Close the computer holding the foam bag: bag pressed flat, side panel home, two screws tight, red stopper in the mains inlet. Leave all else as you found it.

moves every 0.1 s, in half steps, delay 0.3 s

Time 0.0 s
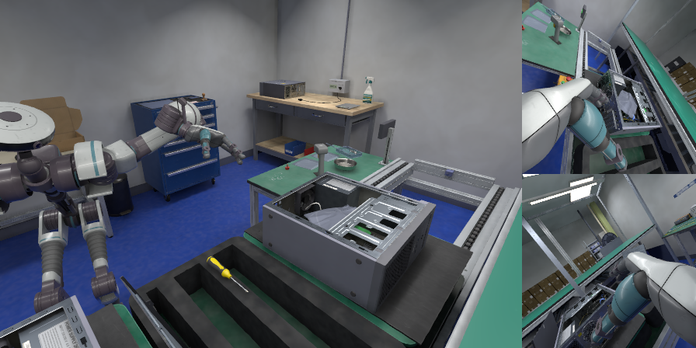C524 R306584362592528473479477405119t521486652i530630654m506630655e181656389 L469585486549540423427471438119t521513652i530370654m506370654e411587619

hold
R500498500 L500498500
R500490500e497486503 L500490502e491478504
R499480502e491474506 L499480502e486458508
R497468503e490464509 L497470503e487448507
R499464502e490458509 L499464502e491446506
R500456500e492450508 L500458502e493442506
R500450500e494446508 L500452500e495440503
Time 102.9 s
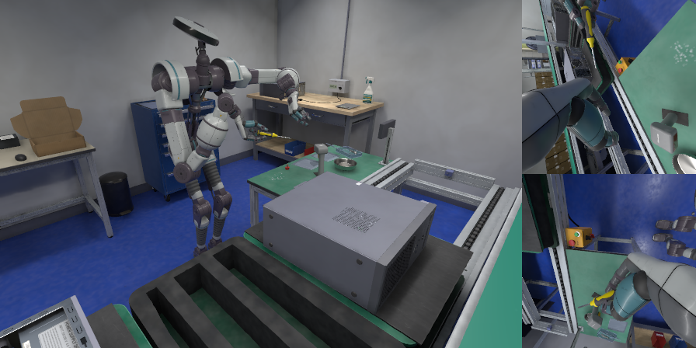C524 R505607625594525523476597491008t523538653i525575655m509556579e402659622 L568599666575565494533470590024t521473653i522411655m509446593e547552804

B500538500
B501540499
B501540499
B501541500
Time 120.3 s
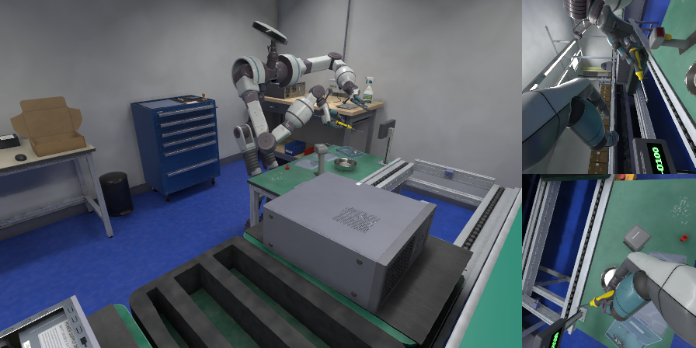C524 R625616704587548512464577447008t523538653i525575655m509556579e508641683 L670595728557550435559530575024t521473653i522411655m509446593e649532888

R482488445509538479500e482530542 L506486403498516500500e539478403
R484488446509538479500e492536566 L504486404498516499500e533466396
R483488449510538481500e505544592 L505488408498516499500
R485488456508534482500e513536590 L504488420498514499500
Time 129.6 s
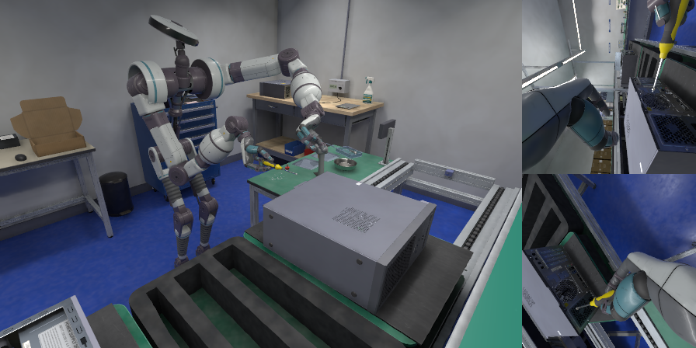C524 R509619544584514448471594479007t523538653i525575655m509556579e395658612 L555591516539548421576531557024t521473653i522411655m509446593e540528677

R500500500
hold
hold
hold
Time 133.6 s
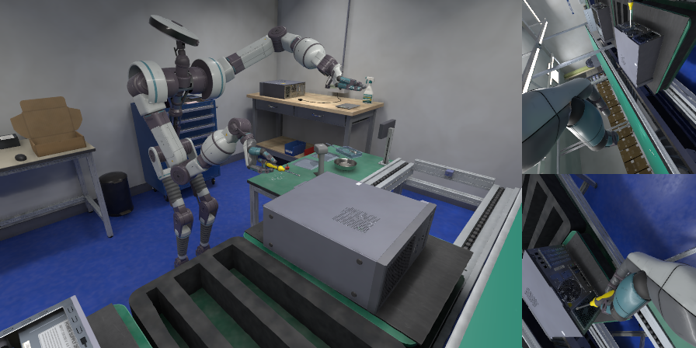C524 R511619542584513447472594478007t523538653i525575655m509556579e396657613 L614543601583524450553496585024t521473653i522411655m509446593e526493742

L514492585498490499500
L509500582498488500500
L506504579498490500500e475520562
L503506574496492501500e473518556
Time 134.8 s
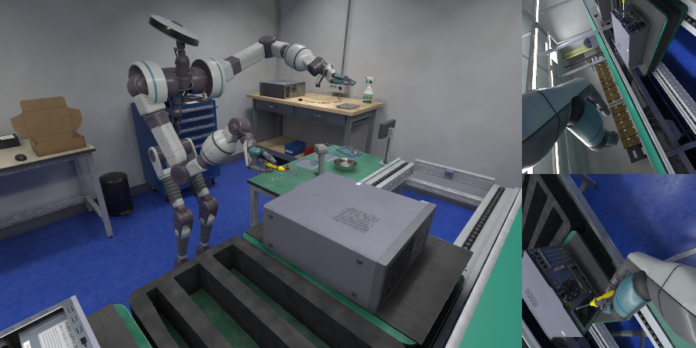C524 R511619542584513447472593478007t523538653i525575655m509556579e396657613 L617546648591522464536504593024t521473653i522411655m509446593e511506778

L491528523494496510500e491546529
L488532518494496510500e494546524
L486528508494496510500
L484530502495498512500
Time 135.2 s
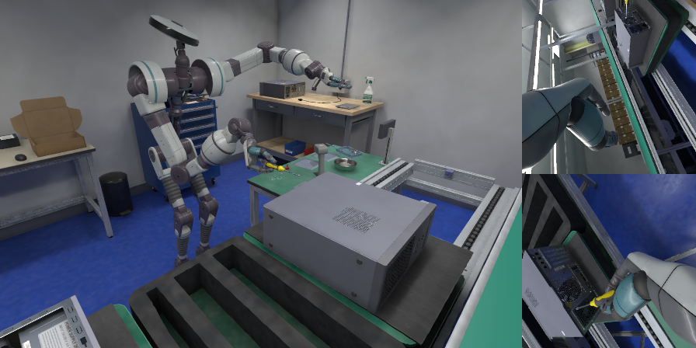C524 R511619542584513447472593479007t523538653i525575655m509556579e396657613 L615552654590526466533510594024t521473653i522411655m509446593e508515785

L483532496495500512500
L482526492496502509500e498530507
L476528486496502509500e505542505
L477526481496504509500e502542501
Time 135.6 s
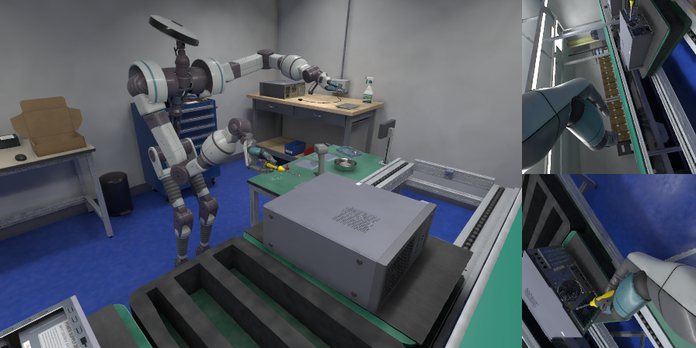C524 R511619542584513447472593478007t523538653i525575655m509556579e396657613 L612558655588532466530517594024t521473653i522411655m509446593e508524789

L476526479496504509500e504540501
L475524475496504509500e510538498
L472518472496506509500e507534494
L472518470496506507500e511530495
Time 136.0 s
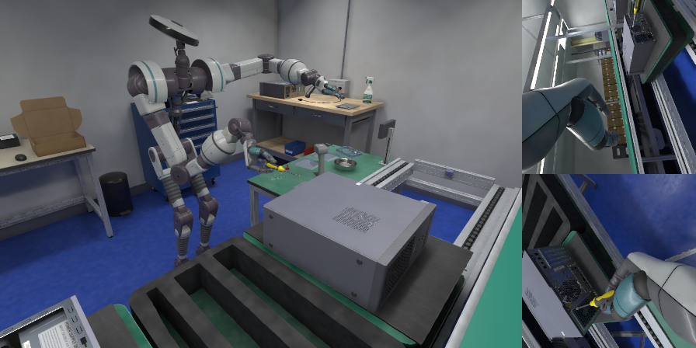C524 R511619542584513447472593479007t523538653i525575655m509556579e396657613 L607565652585537463531521593024t521473653i522411655m509446593e509533790

L471518468498506507500e513528493
L471516466498508507500e512528491
L471514468498508507500e512526491
L473510468497508505500e512524491
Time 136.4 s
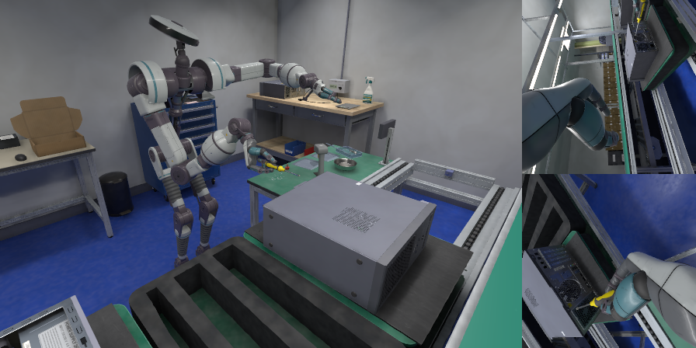C524 R511619542584513447472593479007t523538653i525575655m509556579e396657613 L601569645582541459533525591024t521473653i522411655m509446593e511540789

L473510468499508504500e512522491
L474504470499506504500e509520487
L472510470500506506500
L474508472499508504500
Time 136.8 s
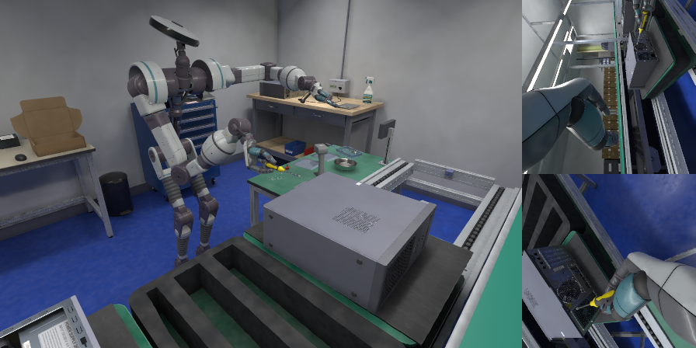C524 R511618542584513447472593478007t523538653i525575655m509556579e396657613 L594571638577543453538528588024t521473653i522411655m509446593e513544787

L477500473499508502500
Re500498500 L479504474499506502500e510510489
L479504476499504502500
L479502476499506502500
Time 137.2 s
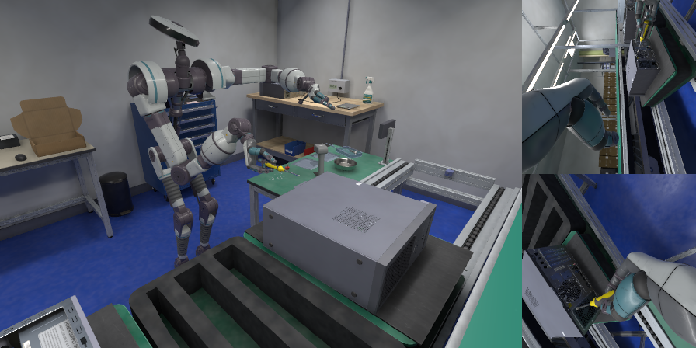C524 R511619542584513447472593479007t523538653i525575655m509556579e396657613 L589573632573545450541530586024t521473653i522411655m509446593e515549784

L479504476499506504500
L485502483500504502500
L488500487500504500500
L489500490
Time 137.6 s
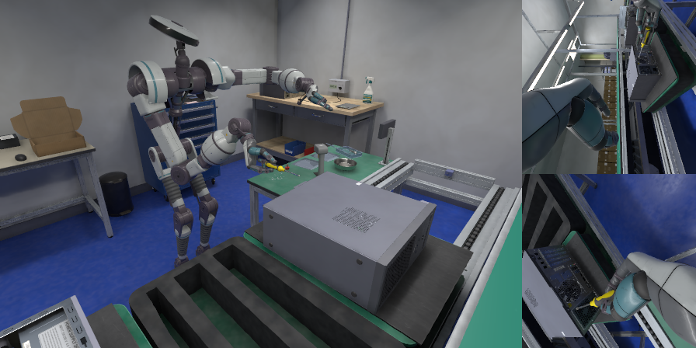C524 R511619542584513447472593479007t523538653i525575655m509556579e396657613 L586573628571546447543531585024t521473653i522411655m509446593e516550782

L492500492499502502500
L495500495
L497500497
hold
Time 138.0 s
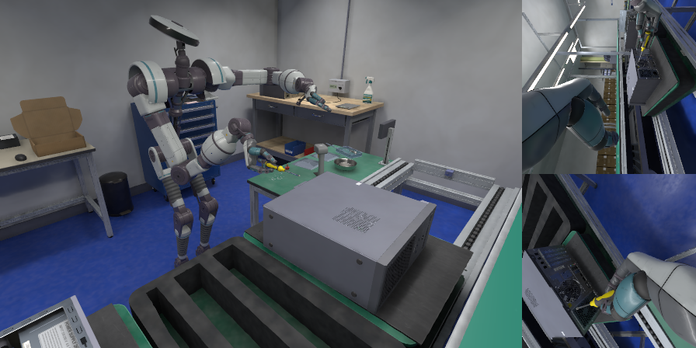C524 R511619542584513447472593479007t523538653i525575655m509556579e396657613 L584573626570547445544532584024t521473653i522411655m509446593e517551781

hold
hold
L495504479500504500500
R501500498 L488506452500506500500
R505502495 L482512424502510500500
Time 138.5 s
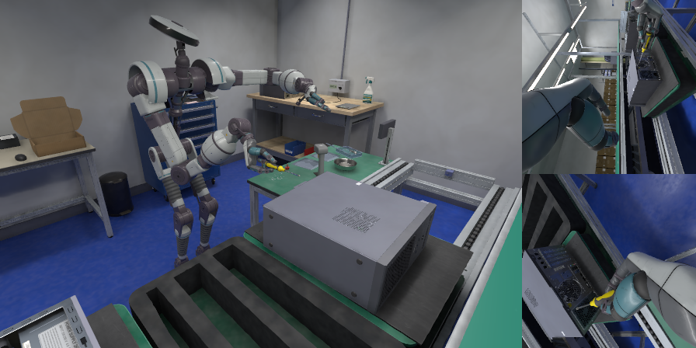C524 R511619542584513447472593479007t523538653i525575655m509556579e396657613 L583573625570547445544532584024t521473653i522411655m509446593e517552781

L480512408500512500500
R505502495 L478514400500512500500e544554421
R503500495 L476512401500512500500
R503498495500500498500 L475510401500512500500
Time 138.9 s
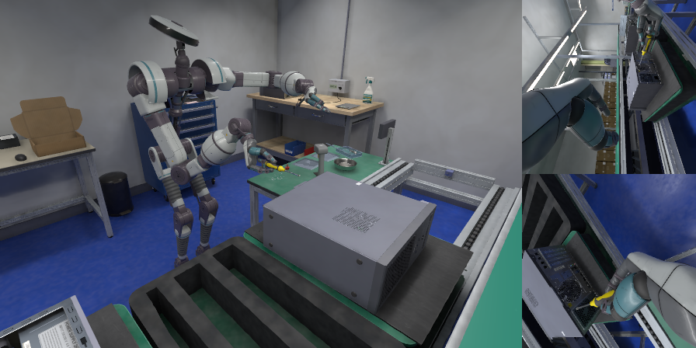C524 R511619542584513447472593478007t523538653i525575655m509556579e397657612 L580575614566547442549531581024t521473653i522411655m509446593e524561771

R503500495 L475514401500512500500
R503500495 L476514401500512500500
R503500495 L476514401500514498500
R503502497 L476514401500514500500e522532408
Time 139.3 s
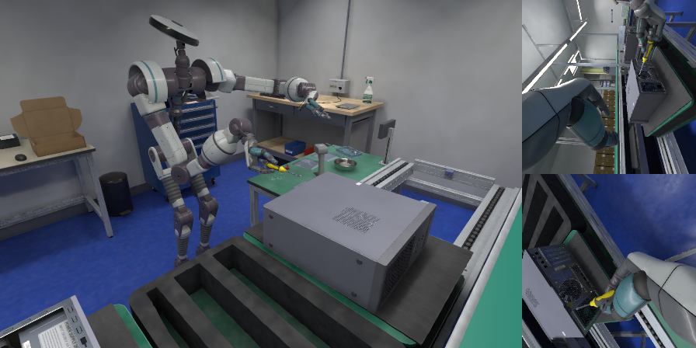C524 R512619541584513447472594478007t523538653i525575655m509556579e397657612 L575578592561547436556532577024t521473653i522411655m509446593e532572752

R505500497 L476512401500512500500
R505500495 L476510401500512500500
R503502495 L475516401500512500500
R503500495500502498500 L476514401498512500500
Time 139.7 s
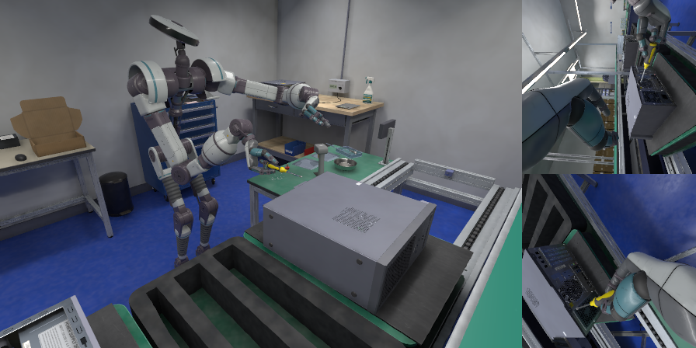C524 R513619540584513447472594478007t523538653i525575655m509556579e397656612 L571581571554547431563531571024t521473653i522411655m509446593e537579732

R503498495 L476514401498512500500
R503500497 L476512401500512500500
R503500495 L476512401500512498500
R503500495 L476512399500512498500
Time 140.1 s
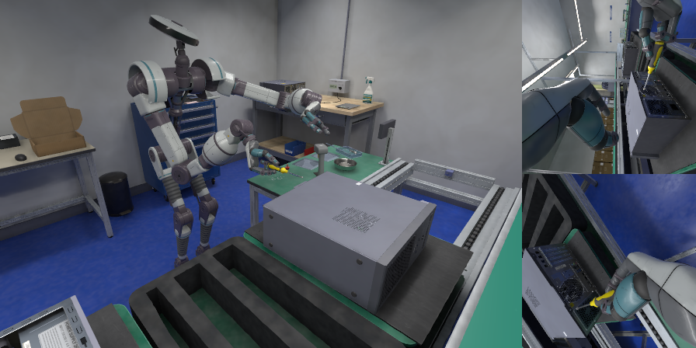C524 R514619539583512446473594479007t523538653i525575655m509556579e398656612 L565584549547547426569532565024t521473653i522411655m509446593e538586711

R503500495 L476518401500510500500
R505500497 L478518400
R505500497 L480520400
R503500497 L482518399
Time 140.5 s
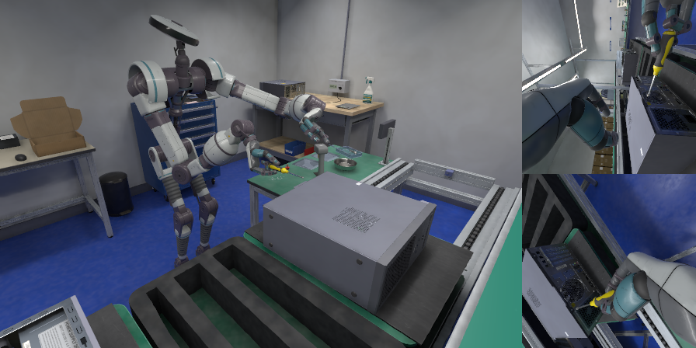C524 R514620538583512446473594479007t523538653i525575655m509556579e399656611 L560587528541547422575532558024t521473653i522411655m509446593e535590688

R503500495 L483522403
R503502495 L485520417
L487514435
R500500500 L492510454
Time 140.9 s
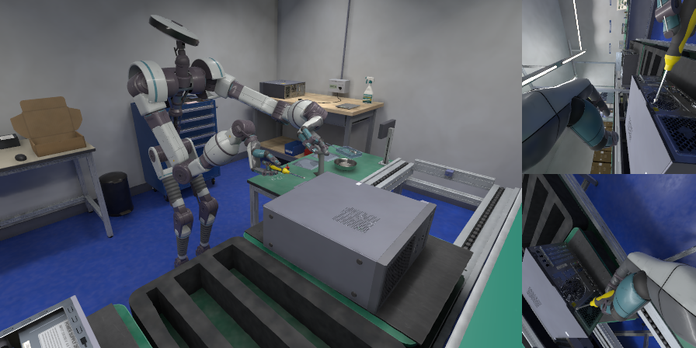C524 R515620537583512446473594479007t523538653i525575655m509556579e399655611 L556591506539547421576532557024t521473653i522411655m509446593e530591667

R500498500 L496508468
L500502484
L499500494
hold
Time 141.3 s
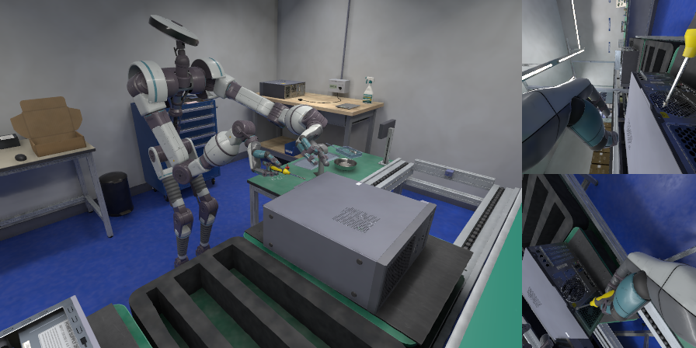C524 R516620536583512446473594479007t523538653i525575655m509556579e399655611 L554594493539547421576532557024t521473653i522411655m509446593e525591656

hold
hold
R500500500
hold
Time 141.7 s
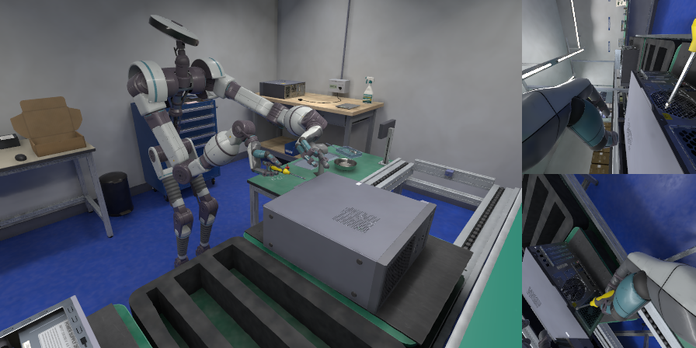C524 R516620536583512446473594479007t523538653i525575655m509556579e399655611 L554594492540547421576532557024t521473653i522411655m509446593e525591655

hold
R501494496503500503500
R503486489508496506500e520488472
R504476483511494510500e527480444
R503474479514494513500e527474427
R505478480516494506500e520474443
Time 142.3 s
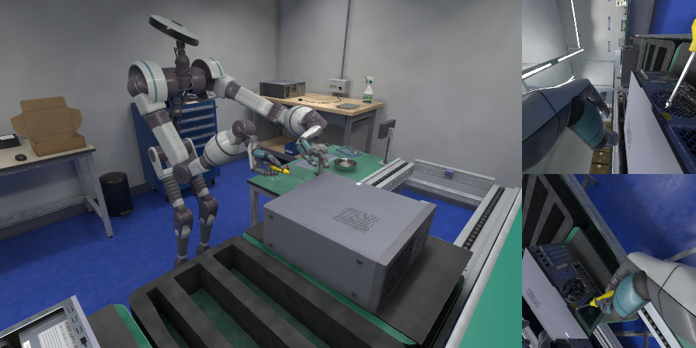C524 R516619536583514447471594480007t523538653i525575655m509556579e401654608 L554594492540547421576532557024t521473653i522411655m509446593e525591655

R506486484515494496500e512482468
R503496489514496492500e506494492
R502500493512500491500
R503498495508500492500
